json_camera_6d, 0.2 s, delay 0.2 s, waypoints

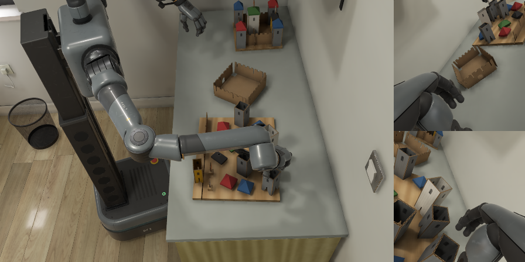R 262 127 1265, 8 63 77, 66 -62 43, 62, tips 17 8 124, 27 86 125, 6 86 125, -13 40 66. L -19 -469 1740, 9 63 77, -85 -35 38, 45, tips 17 -16 123, 26 -78 124, 6 -78 124, -15 -78 121. Base. Camera 1232, -8 -63 -77
{"right": {"position": [0.262, 0.127, 1.265], "rotation": [-0.750, -0.470, 0.467, 0.657, -0.617, 0.433], "gripper": 0.062, "thumb": [0.017, 0.008, 0.124], "index": [0.027, 0.086, 0.125], "middle": [0.006, 0.086, 0.125], "ring": [-0.013, 0.040, 0.066]}, "left": {"position": [-0.019, -0.469, 1.740], "rotation": [-0.512, 0.692, -0.509, -0.855, -0.349, 0.385], "gripper": 0.045, "thumb": [0.017, -0.016, 0.123], "index": [0.026, -0.078, 0.124], "middle": [0.006, -0.078, 0.124], "ring": [-0.015, -0.078, 0.121]}, "base": [0.000, 0.000, 0.000]}

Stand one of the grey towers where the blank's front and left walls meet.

{"right": {"position": [0.264, 0.148, 1.291], "rotation": [-0.749, -0.470, 0.467, 0.657, -0.617, 0.434], "gripper": 0.052, "thumb": [0.017, 0.013, 0.124], "index": [0.027, 0.081, 0.125], "middle": [0.006, 0.083, 0.125], "ring": [-0.013, 0.040, 0.066]}, "left": {"position": [-0.019, -0.469, 1.740], "rotation": [-0.504, 0.695, -0.513, -0.860, -0.345, 0.377], "gripper": 0.046, "thumb": [0.017, -0.016, 0.123], "index": [0.026, -0.078, 0.124], "middle": [0.006, -0.078, 0.124], "ring": [-0.016, -0.079, 0.121]}, "base": [0.000, 0.000, 0.000]}
